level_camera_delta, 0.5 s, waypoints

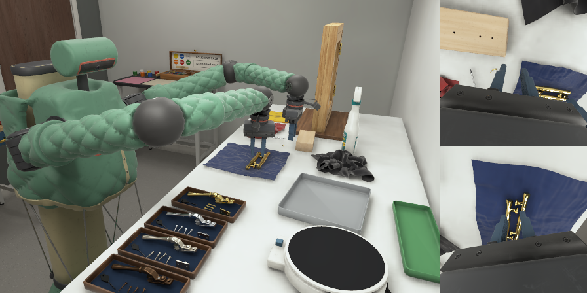R 142 498 1130, 0 100 1, -100 0 3, 26. L 300 484 1275, 0 100 0, -41 0 -91, 31. Base. Camera 558, 0 39 92, 100 0 0

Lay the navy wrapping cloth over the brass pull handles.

R523498447500431500503 L491509485
